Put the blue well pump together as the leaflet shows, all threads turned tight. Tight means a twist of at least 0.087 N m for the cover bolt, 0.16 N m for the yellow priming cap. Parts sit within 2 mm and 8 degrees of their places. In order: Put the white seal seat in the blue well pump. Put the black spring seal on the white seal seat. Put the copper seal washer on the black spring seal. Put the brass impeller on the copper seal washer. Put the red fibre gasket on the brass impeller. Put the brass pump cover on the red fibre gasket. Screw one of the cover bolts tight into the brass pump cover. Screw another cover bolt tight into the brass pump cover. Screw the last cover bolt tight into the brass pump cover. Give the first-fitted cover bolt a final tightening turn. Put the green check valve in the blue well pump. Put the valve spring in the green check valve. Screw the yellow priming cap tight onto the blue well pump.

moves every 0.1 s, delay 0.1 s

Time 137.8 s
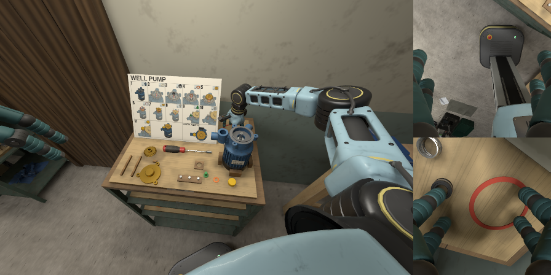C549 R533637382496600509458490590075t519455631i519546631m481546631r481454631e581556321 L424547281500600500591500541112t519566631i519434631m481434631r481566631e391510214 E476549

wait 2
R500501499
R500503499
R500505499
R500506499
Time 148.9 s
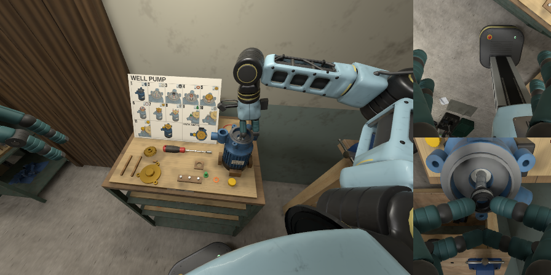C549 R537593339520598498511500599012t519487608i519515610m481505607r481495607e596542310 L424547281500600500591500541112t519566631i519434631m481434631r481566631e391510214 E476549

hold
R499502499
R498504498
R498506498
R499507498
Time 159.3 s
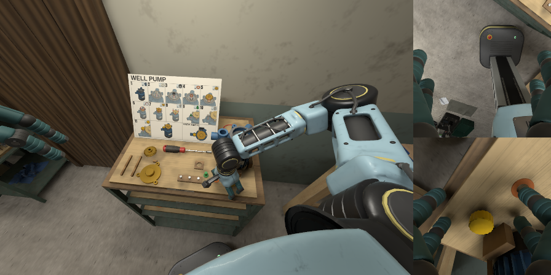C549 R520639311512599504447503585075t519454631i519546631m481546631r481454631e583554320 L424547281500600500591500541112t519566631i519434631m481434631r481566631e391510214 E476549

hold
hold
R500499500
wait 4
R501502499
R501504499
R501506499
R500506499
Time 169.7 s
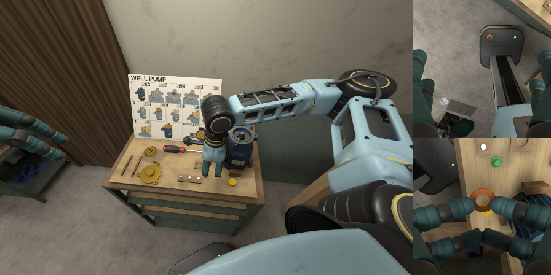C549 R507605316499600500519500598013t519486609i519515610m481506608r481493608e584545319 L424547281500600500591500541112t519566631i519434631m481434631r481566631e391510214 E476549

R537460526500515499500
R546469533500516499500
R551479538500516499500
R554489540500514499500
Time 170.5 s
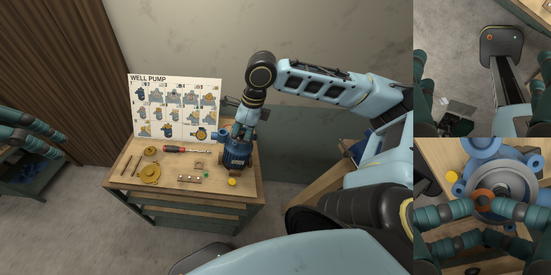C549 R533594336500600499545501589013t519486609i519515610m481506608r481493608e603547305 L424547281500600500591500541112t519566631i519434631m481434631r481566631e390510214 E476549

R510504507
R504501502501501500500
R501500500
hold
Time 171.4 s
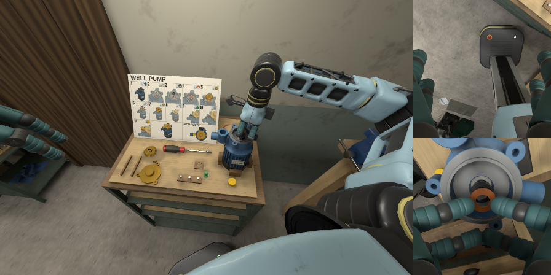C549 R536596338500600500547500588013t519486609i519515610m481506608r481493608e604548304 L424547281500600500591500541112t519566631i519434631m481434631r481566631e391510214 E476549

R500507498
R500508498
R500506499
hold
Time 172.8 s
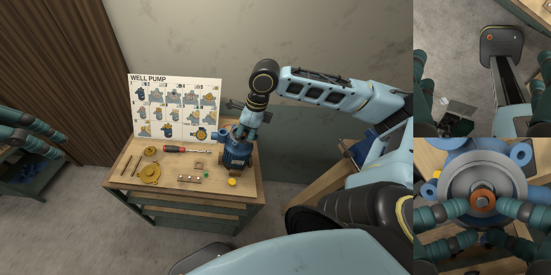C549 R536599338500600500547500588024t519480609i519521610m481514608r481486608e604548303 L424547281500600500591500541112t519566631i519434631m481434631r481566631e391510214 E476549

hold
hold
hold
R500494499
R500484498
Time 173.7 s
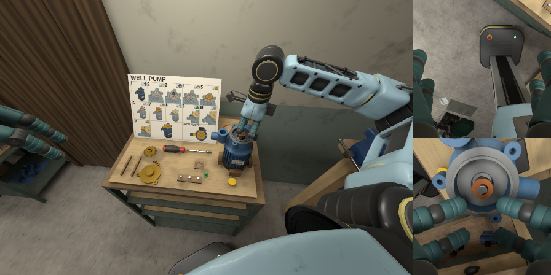C549 R536588338499600500547500588025t519479609i519520610m481520609r481480609e603546304 L424547281500600500591500541112t519566631i519434631m481434631r481566631e391510214 E476549

R500448498
R500457498
R500469498
R500482499
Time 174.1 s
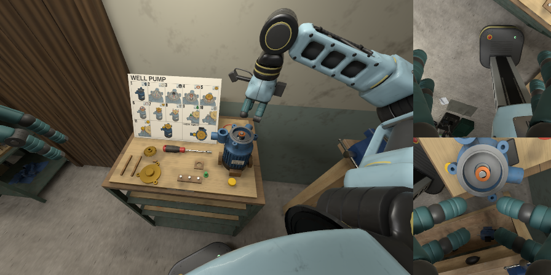C549 R536573338500600500547500588025t519479609i519520610m481520609r481480609e602542306 L424547281500600500591500541112t519566631i519434631m481434631r481566631e391510214 E476549

hold
hold
hold
hold
B502504500
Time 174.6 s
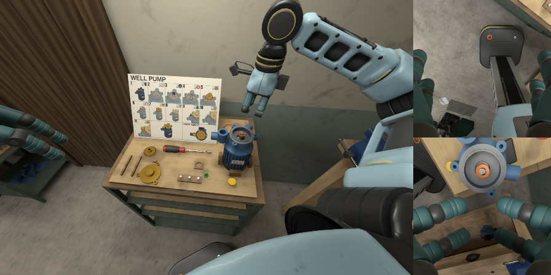C549 R536571338500600500547500588025t519479609i519520610m481520609r481480609e601541306 L424547281500600500591500541112t519566631i519434631m481434631r481566631e391510214 E476549

B508514499
B516528498
B522539498
B525544498
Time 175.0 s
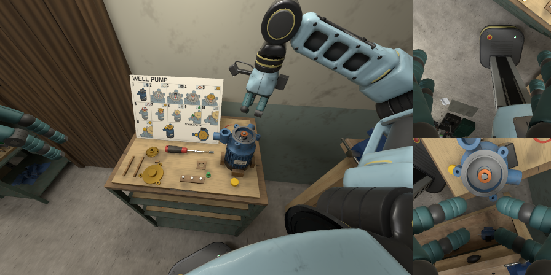C549 R535572338499600500547501588025t519479609i519520610m481520609r481480609e595541307 L423547281499600500591501541112t519566631i519434631m481434631r481566631e385510215 E476549

B524542498
B520534498
B512520499
hold
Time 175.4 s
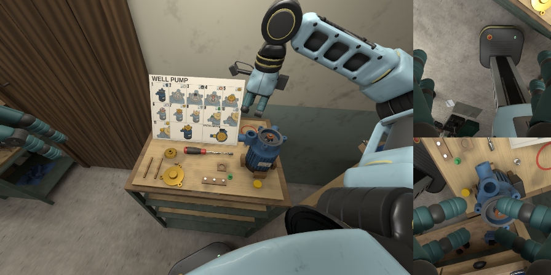C549 R537571337501600500547500588025t519479609i519520610m481520609r481480609e603541306 L425548281501600500591499541112t519566631i519434631m481434631r481566631e393510214 E476549

hold
hold
hold
hold
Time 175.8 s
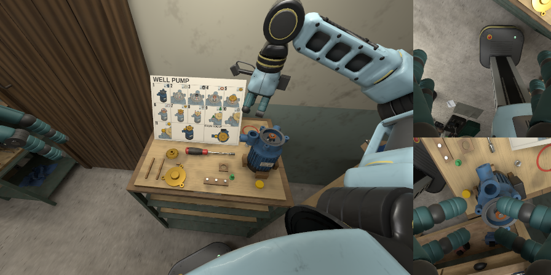C549 R536571338499600500547500588025t519479609i519520610m481520609r481480609e600541306 L424547281500600500591500541112t519566631i519434631m481434631r481566631e389510214 E476549

hold
hold
hold
hold
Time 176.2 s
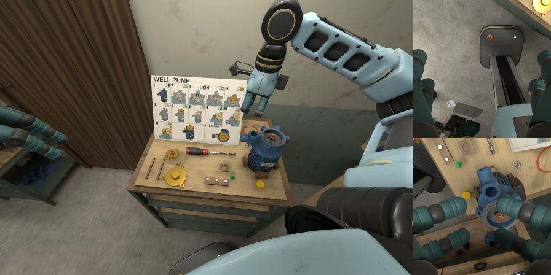C549 R536571338500600500547500588025t519479609i519520610m481520609r481480609e601541306 L424547281500600500591500541112t519566631i519434631m481434631r481566631e391510214 E476549

hold
hold
hold
hold
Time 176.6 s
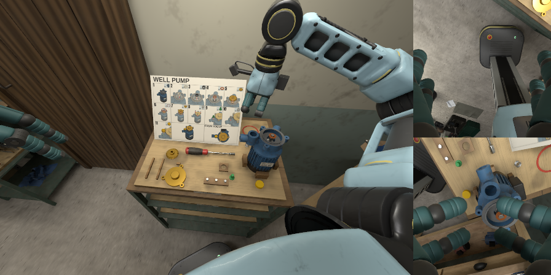C549 R536571338500600500547500588025t519479609i519520610m481520609r481480609e601541306 L424547281500600500591500541112t519566631i519434631m481434631r481566631e391510214 E476549

R500494498i500499499
R500490499t500502499i500496498m500497499r500503499
R497491499t500501500i500499500m500499500r500500501
R492497500t500502499i500497499m500497499r500503499
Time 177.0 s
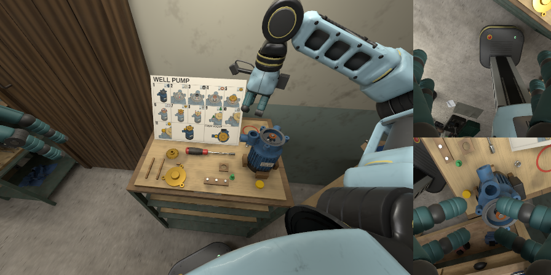C549 R536570338500600500547500588022t519480609i519519609m481519609r481481609e600541306 L424547281500600500591500541112t519566631i519434631m481434631r481566631e390510214 E476549

R481509502t500500501i500500501m500500501r500500501
R469520504t500501500m500500501
R457531505
R449539506500500499500
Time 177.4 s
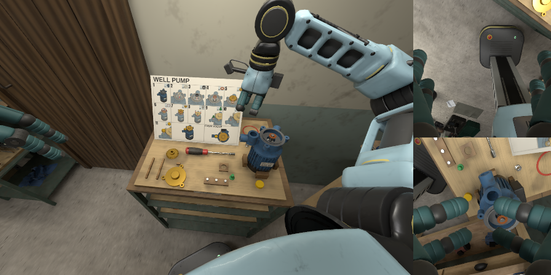C549 R530573339500600500547500588021t519481609i519518609m481519610r481481609e595540311 L424547281500600500591500541112t519566631i519434631m481434631r481566631e390510214 E476549

R445544507
R443546507500500499500m500500499
R443547507e451505526
R443548506500499500500e450506523
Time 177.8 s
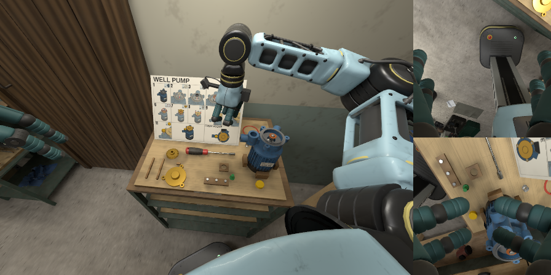C549 R513586341502600499547500588021t519481609i519518609m481519609r481481610e582541319 L424547281500600500591500541112t519566631i519434631m481434631r481566631e391510214 E476549

R443547507500499500500
R443547507500499499500
R443547507
R443548507
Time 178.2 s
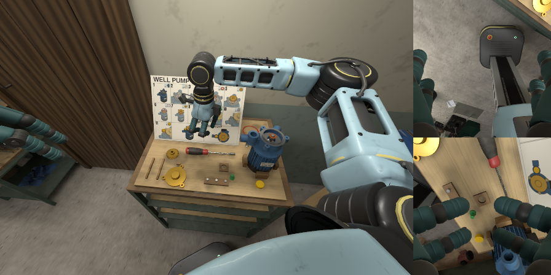C549 R495601344504600497546501589021t519481609i519518609m481519609r481481610e565544326 L424547281500600500591500541112t519566631i519434631m481434631r481566631e391510214 E476549

R443548507501500500500
R443548507501500500500
R446549507
R451550506501500500500
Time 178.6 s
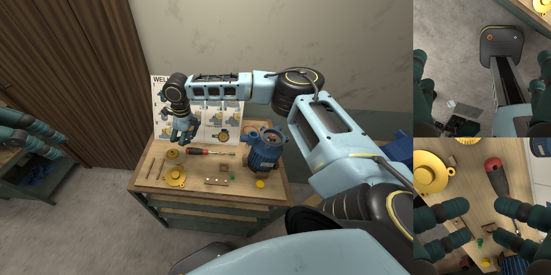C549 R478616346505600497546500589021t519481609i519518609m481519609r481481610e545551327 L424547281500600500591500541112t519566631i519434631m481434631r481566631e391510214 E476549

R463546504e451524490
R476540502501500500500
R488526501
R495514501
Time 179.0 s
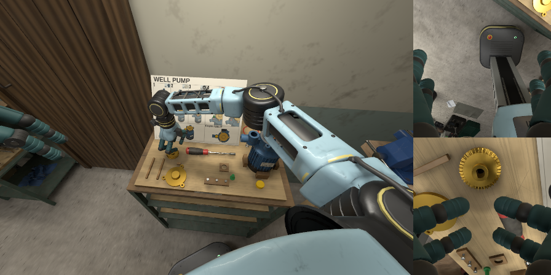C549 R467628348506600497546500589021t519481609i519518609m481519609r481481610e534557324 L424547281500600500591500541112t519566631i519434631m481434631r481566631e391510214 E476549

hold
hold
hold
hold
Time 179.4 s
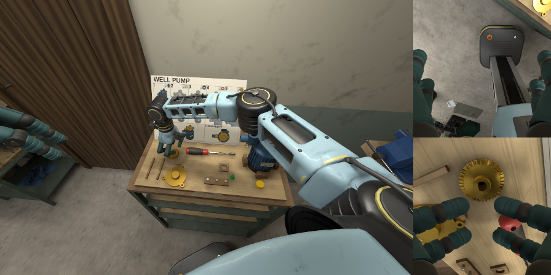C549 R465632348506600498546499589021t519481609i519518609m481519609r481481610e532559323 L424547281500600500591500541112t519566631i519434631m481434631r481566631e391510214 E476549

R502510499
R503520498499499501500
R503527498
R503527498
R502519499
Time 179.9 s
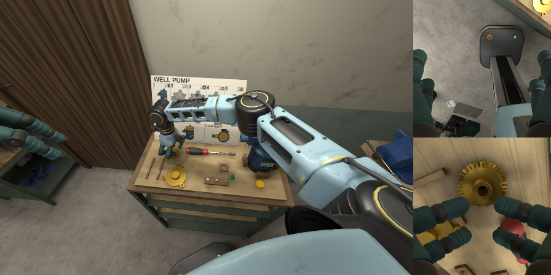C549 R465637348505600497545500589021t519481609i519518609m481519609r481481610e532561323 L424547281500600500591500541112t519566631i519434631m481434631r481566631e391510214 E476549

hold
hold
hold
hold
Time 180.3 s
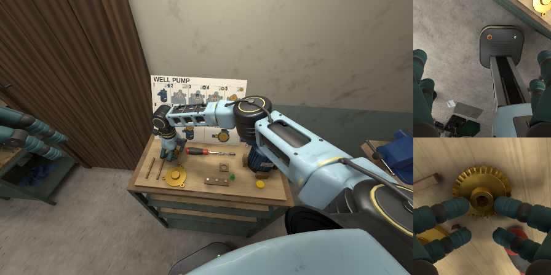C549 R466642348505600497545501589021t519481609i519518609m481519609r481481610e531564322 L424547281500600500591500541112t519566631i519434631m481434631r481566631e391510214 E476549

hold
hold
hold
R502500499
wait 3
Rt500505500i500495499m500495500r500506499
hold
Rt500505501i500495500
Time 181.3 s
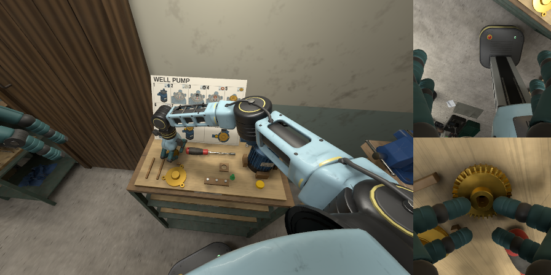C549 R466642348505600497545501589014t519485609i519515609m481515609r481485609e531564322 L424547281500600500591500541112t519566631i519434631m481434631r481566631e391510214 E476549

Rt500499500i500501500m500495500r500505500
Rt500499500i500501500m500495500r500505500
hold
Rm500495500r500505500
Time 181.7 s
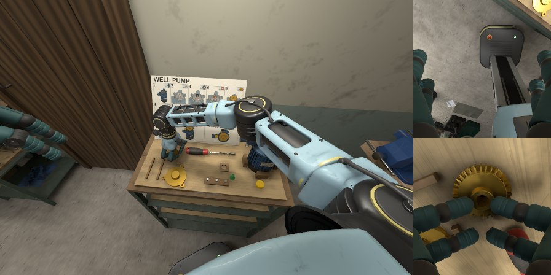C549 R466642348505600497545501589014t519485609i519515609m481510609r481490609e531564322 L424547281500600500591500541112t519566631i519434631m481434631r481566631e391510214 E476549

Rm500495500r500505500
R501500499m500495500r500505500
Rt500502499i500497499m500499499r500501499
R501501500t500503498i500496498m500498497r500502497
Rt500503499i500495498m500497497r500503497
Rt500503499
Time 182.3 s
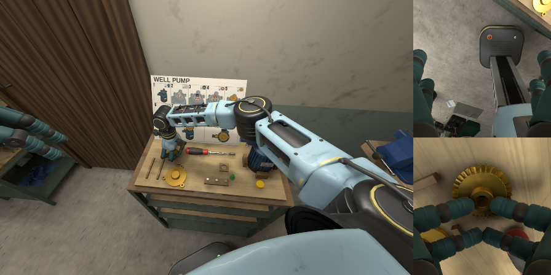C549 R466642348505600497545501589011t519486608i519514608m481507608r481494608e531564323 L424547281500600500591500541112t519566631i519434631m481434631r481566631e391510214 E476549

Ri500496498m500497498r500503498
Rt500503499i500495498m500496498r500504498
Rt500504498i500494497m500495497r500505497
hold
Ri500493496m500494496r500506496
hold
Rt500505497i500492495m500493495r500507495
hold
R502498499t500506496i500491494m500492494r500508494
R503488499
R506474499t500507496i500489493m500491493r500509493
R516459498500494500500
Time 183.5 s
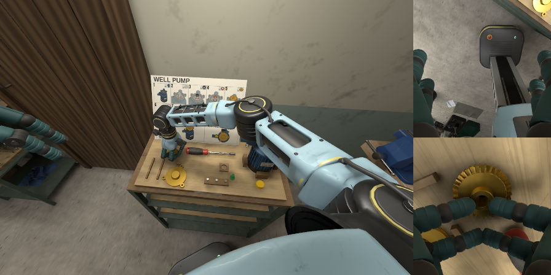C549 R466641348505600497545501589011t519487608i519514608m481506608r481495608e533563323 L424547281500600500591500541112t519566631i519434631m481434631r481566631e391510214 E476549

R528449497500488500500t500508495i500488492m500490492r500510492
R542446496500480500500
R552445496500474500500i500487491e557469509
R558447496500469500500e560469504
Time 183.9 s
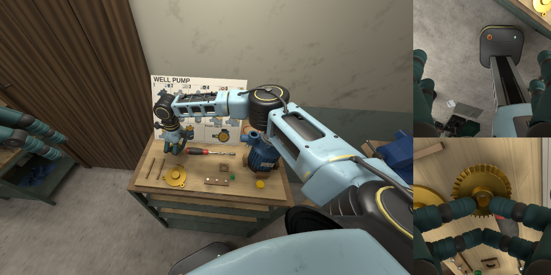C549 R474626347505600498533500594011t519487608i519514609m481505608r481495608e546555327 L424547281500600500591500541112t519566631i519434631m481434631r481566631e391510214 E476549

R561449496500466499500
R563451495500463499500
R564452494499461499500
R565454494499459499500
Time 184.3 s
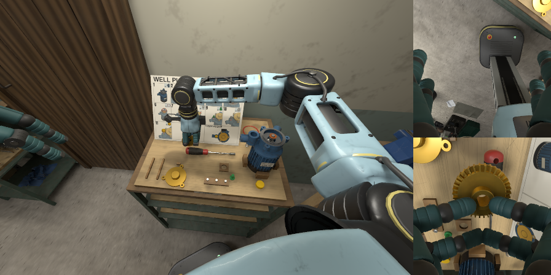C549 R490612347505600500502499600010t519487608i519514609m481505608r481495608e561548326 L424547281500600500591500541112t519566631i519434631m481434631r481566631e391510214 E476549

R566456494499458499500
R568459495500458499500
R570463495500458499500i500486489
R572467495500459499500
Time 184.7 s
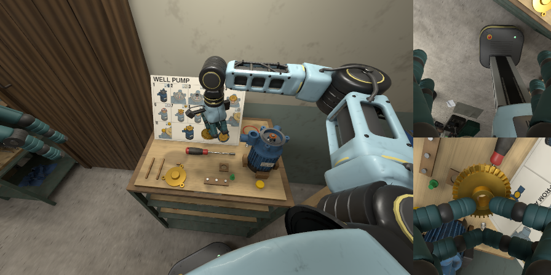C549 R513597345504600503454499589010t519487608i519514609m481505608r481495608e586544318 L424547281500600500591500541112t519566631i519434631m481434631r481566631e391510214 E476549

R573472494500460499500
R575479494499462499500
R576485494499464499500
R576494494499467499500
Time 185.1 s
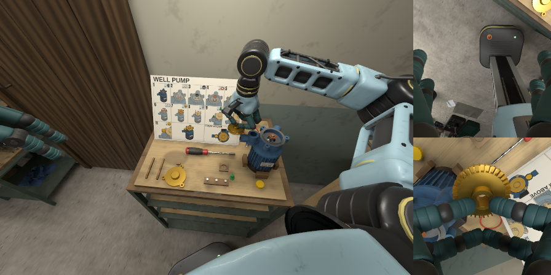C549 R535589344502600505422499562010t519487608i519514609m481505608r481495608e603547305 L424547281500600500591500541112t519566631i519434631m481434631r481566631e391510214 E476549

R572501495500471499500
R560508495500478499500
R544511496500485499500
R526509497
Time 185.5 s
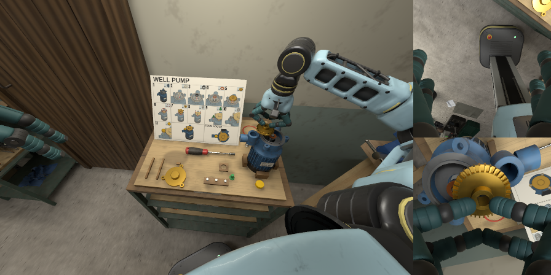C549 R556589343501600506407499536010t519487608i519514609m481505608r481495608e613551290 L424547281500600500591500541112t519566631i519434631m481434631r481566631e390510214 E476549

hold
hold
hold
hold
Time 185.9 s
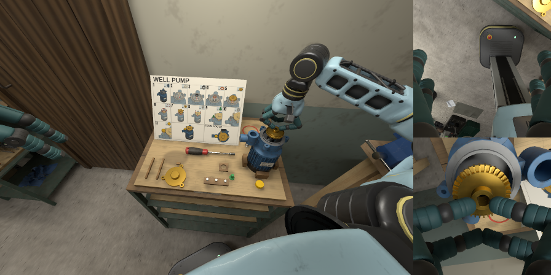C549 R561591343501600505405499532010t519487608i519514609m481505608r481495608e615552288 L424547281500600500591500541112t519566631i519434631m481434631r481566631e390510214 E476549

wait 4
R499499498
hold
hold
hold
Rt500507496i500486488
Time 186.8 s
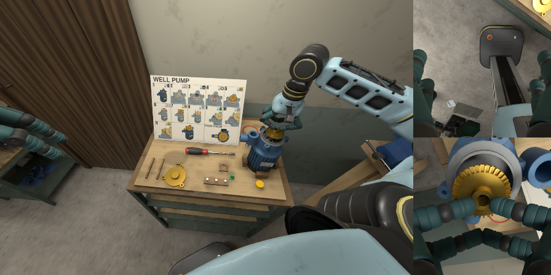C549 R561592342501600505405500532010t519487608i519514609m481505608r481495608e615552288 L424547281500600500591500541112t519566631i519434631m481434631r481566631e390510214 E476549

R499501499
R499503499
R499505498500501500500
R498506498
